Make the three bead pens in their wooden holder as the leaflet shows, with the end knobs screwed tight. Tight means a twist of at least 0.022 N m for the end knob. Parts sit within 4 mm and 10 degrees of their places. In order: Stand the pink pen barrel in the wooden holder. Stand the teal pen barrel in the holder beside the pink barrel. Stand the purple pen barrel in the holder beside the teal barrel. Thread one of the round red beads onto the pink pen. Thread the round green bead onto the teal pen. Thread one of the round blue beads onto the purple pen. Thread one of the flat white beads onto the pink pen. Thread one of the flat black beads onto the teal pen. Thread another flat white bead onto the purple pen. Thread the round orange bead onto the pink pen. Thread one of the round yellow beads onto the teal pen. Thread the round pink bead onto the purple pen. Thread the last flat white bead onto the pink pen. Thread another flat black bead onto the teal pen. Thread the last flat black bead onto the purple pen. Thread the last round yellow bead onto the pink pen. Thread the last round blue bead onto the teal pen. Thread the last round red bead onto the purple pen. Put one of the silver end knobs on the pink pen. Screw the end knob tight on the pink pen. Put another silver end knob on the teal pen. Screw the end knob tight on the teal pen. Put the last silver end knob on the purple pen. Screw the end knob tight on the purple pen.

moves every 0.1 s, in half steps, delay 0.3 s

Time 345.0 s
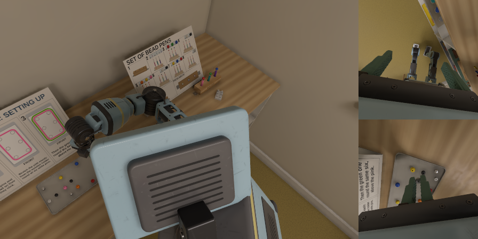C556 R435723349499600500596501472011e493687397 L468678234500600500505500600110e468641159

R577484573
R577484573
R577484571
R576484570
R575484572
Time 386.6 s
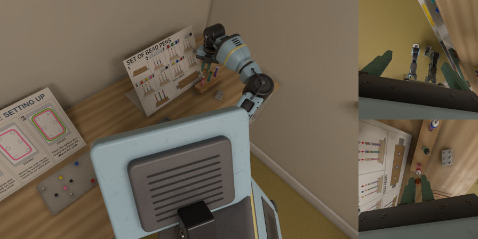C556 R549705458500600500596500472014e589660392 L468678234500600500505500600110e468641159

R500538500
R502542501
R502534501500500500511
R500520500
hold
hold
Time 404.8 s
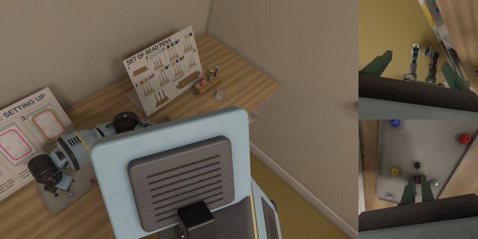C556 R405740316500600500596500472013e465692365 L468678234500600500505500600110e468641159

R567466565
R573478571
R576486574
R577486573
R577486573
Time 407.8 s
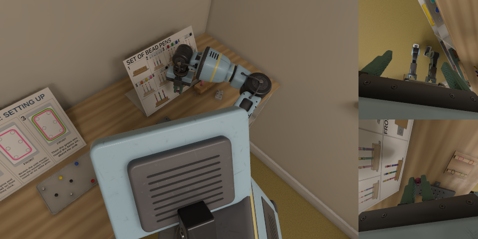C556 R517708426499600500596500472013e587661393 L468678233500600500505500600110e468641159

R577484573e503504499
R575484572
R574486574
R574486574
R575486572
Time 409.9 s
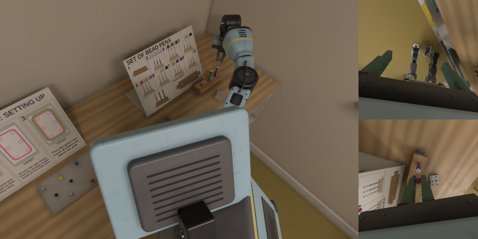C556 R569703477500600500596500472013e576660400 L468678233500600500505500600110e468641159

hold
hold
hold
R500520500
R500538500
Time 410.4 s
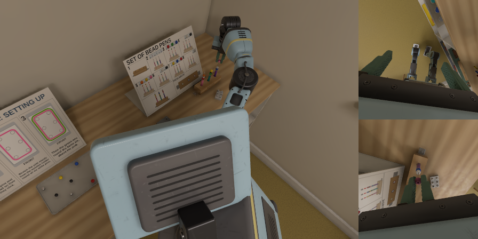C556 R569705477500600500596500472013e576661400 L468678234500600500505500600110e468641159

R502542501e508524503
R502534501500500500511e506522502
R500520500
hold
hold
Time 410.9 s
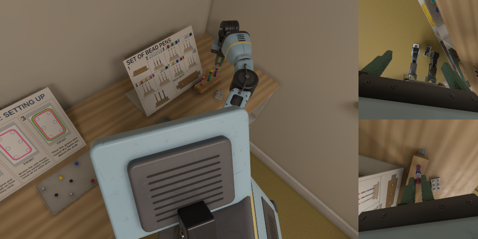C556 R569711477500600500596500472013e577664400 L468678234500600500505500600110e468641159

hold
hold
hold
hold
hold
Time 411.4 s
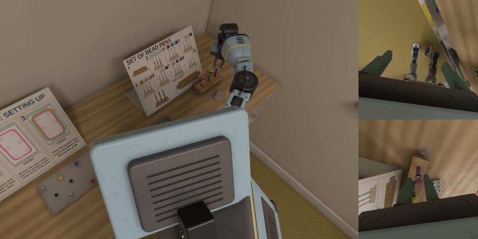C556 R569713477500600500596500472024e578666400 L468678233500600500505500600110e468641159

R500476500
R499452497
R486438485500496500500
R472436471500492500500
R457458454500488500500
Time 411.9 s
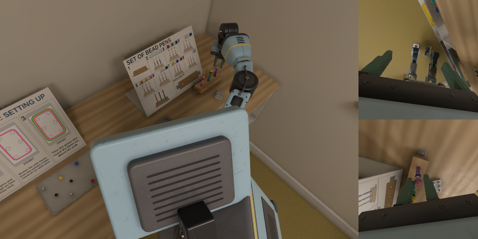C556 R569710477500600500596500472024e577663400 L468678234500600500505500600110e468641159

R443486436500484500500e551500469
R434498427499482502500e548510470
R429500423499482502500e539506473
R426502420497480501500e529504478
R425504417497480501500e520504486
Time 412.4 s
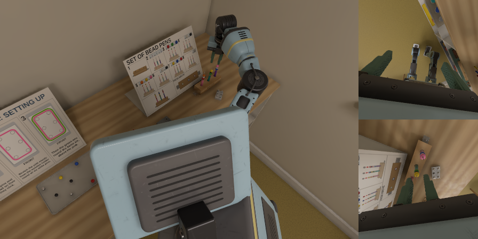C556 R560699467501600501598499481024e585659395 L468678233500600500505500600110e468641159

R424506419497482501500e514506490
R424508419499482502497e505506497
R426514420499480502500e503506499
R426518420497480501500e494506506
R425520422498480499500e487506513
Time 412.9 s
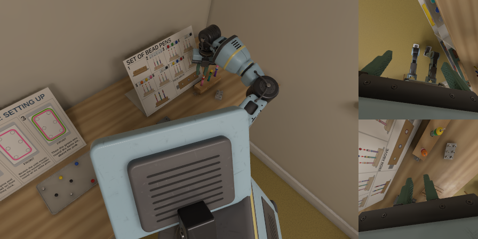C556 R538700443500600501600500500024e593660389 L468678233500600500505500600110e468641159

R425520422500480500500e481510519
R424522419499480502500
R426522420497482501500
R425524422497482501500
R425524422499480502500
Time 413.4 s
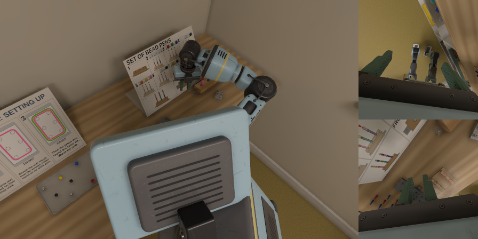C556 R521704423501600501599499517021e590661391 L468678234500600500505500600110e468641159

R427522422500480500500e443512538
R427522422500482500500e431516540
R427522422499482502500e419516538
R428522421498480499500e413518538
R428522421500480500500e402522534
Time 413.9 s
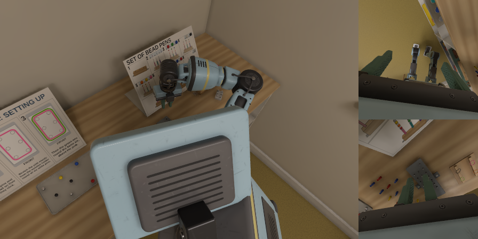C556 R499711399500600501593500536021e574664402 L468678233500600500505500600110e468641159

R427522422500480500497e393532529
R427522422499480502500
R427522422499482502500
R428522421500482500500
R426522420500480500500
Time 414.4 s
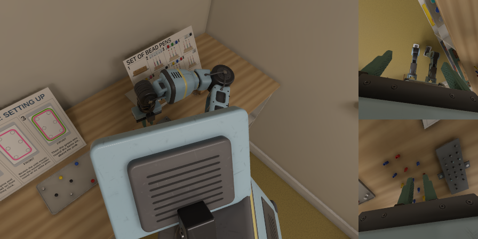C556 R481717379500600500586499551018e552669409 L468678233500600500505500600110e468641159

R426522420500480500500
R429522423500482500500e384534467
R429522423499482502500e393528460
R427522422499480502500e400528453
R433524424500482500500e409530450
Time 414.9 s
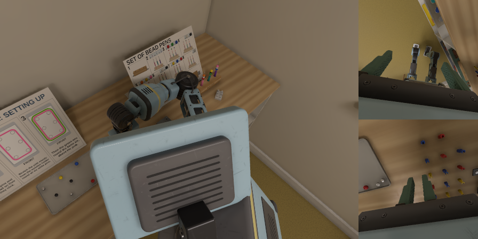C556 R461723358500600500575500566018e518681408 L468678234500600500505500600110e468641159

R437524430500484500500e419522447
R452524448499486502500
R469526468499490502500
R484520484499494502500
hold
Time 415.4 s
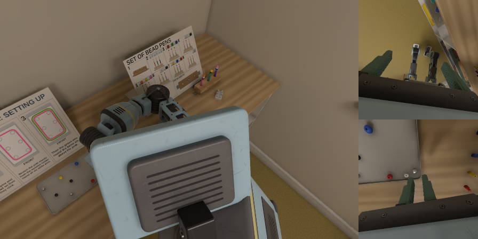C556 R442729337501600500563499578018e491688395 L468679233500600500505500600110e468641159

hold
hold
hold
R500516500500492500500
R501532498500486500500
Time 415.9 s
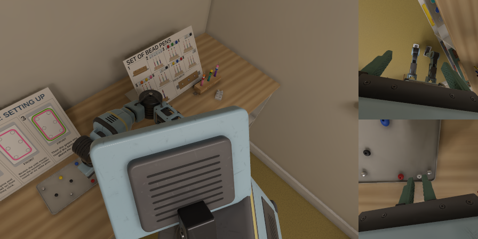C556 R438733332500600500559500581018e487690391 L468678234500600500505500600110e468641159

R500536500500490500500
R500528500
R500516500
hold
hold
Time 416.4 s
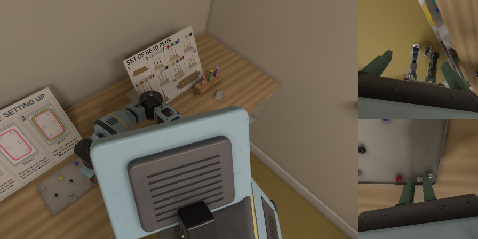C556 R438739332500600500553500585018e487693391 L468678234500600500505500600110e468641159

R500500500500500500482
hold
hold
hold
hold
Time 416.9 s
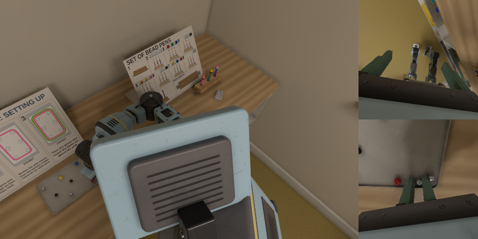C556 R438740332500600500553500585012e488693391 L468678233500600500505500600110e468641159

hold
R500478500500502500500
R505454504500506500500
R519438519500512500500
R535434539500518500500
R553448560501520498500
R564466572499522497500
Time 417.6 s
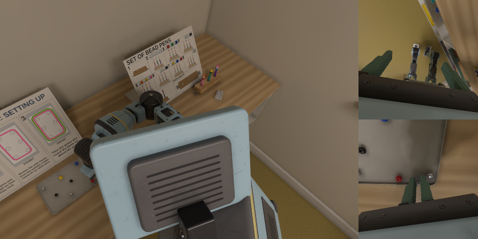C556 R438736332499600500555500584011e487692392 L468678233500600500505500600110e468641159

R569478578498522499500
R570482579500522500500
R570484579501522498500
R569484578501522498500
R569482578500522500500
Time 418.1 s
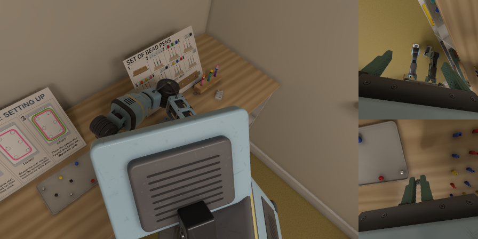C556 R453723349499600499570501572011e505684404 L468678234500600500505500600110e468641159

R571482577500522500500
R571482577500522500500
R568482578500522500500e614462488
R569482578501522498500e608472482
R570482579501522498500
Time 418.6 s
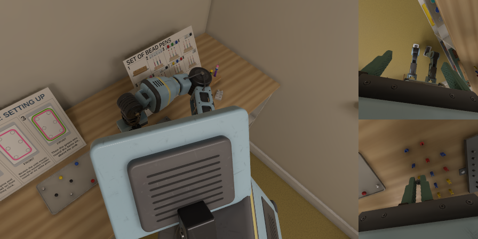C556 R472718370499600500583501555011e537673411 L468678234500600500505500600110e468641159

R570482579500522500500
R571482577500522500500
R569482576500522500500e574486464
R568482578501522498500e562492466
R570484579501522498500e556492466
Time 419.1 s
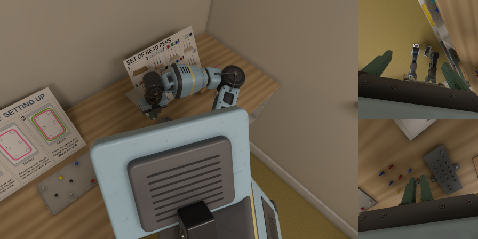C556 R491713392499600500593501537011e567664405 L468678234500600500505500600110e468641159

R570484579500522500500e550490466
R568482578500522500500e539494471
R568482578501522498500e531496477
R569482578501522498500e523498482
R571482577500522500500
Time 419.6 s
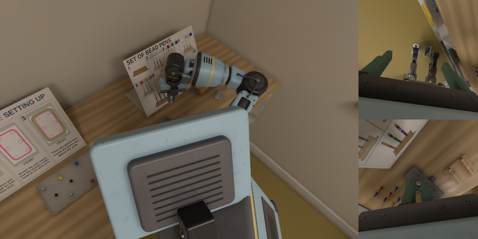C556 R512708416499600499599501514011e587661393 L468679233500600500505500600110e468641159

R571484577502522501500
R570482579503522499500
R568482578501522498500
R567484576501522498500e492498506
R562488572500520500500
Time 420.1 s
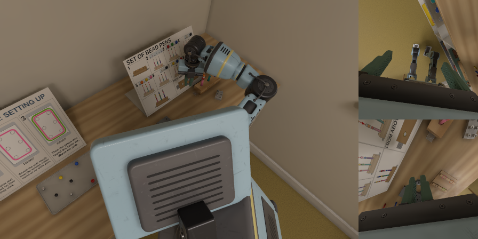C556 R531703437499600500600501493011e591659390 L468678233500600500505500600110e468641159

R554492565502518501500
R538506544503514499500
R521518526501508498500
R507514511
hold
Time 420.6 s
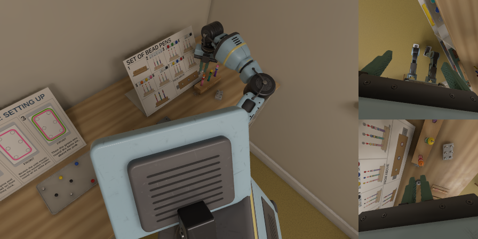C556 R547700455499600499597501476011e589659391 L468678234500600500505500600110e468641159

hold
R500500500
hold
R500502500
R500504500
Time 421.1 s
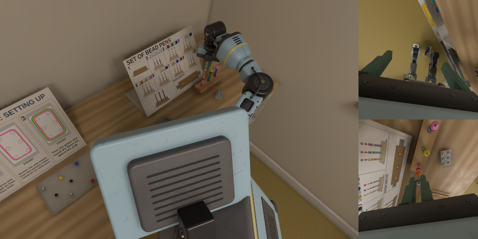C556 R549702458500600500596500472011e588659392 L468678233500600500505500600110e468641159

R500508500
R500508500
R500508500
R500506500
R500504500
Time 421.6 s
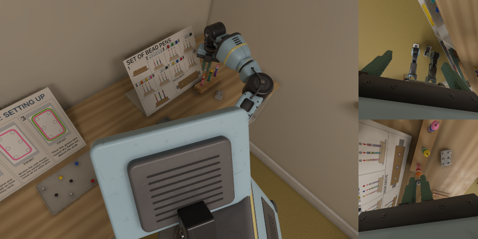C556 R549703459500600500596500472011e588659392 L468678233500600500505500600110e468641159

hold
hold
hold
R500512500
R500524500
R500526500
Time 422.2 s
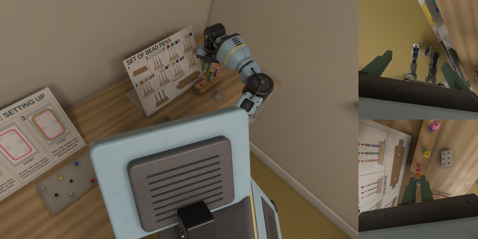C556 R549705459500600500596500472011e588660392 L468678234500600500505500600110e468641159

R500520500500500500510
R500510500
R500504500
hold
hold
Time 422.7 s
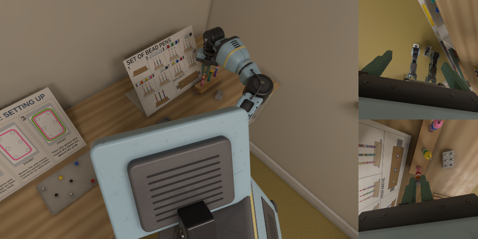C556 R549709459500600500596500472016e589661392 L468678234500600500505500600110e468641159

hold
R500476500e497498503
R497456497
R478456478
R455468457
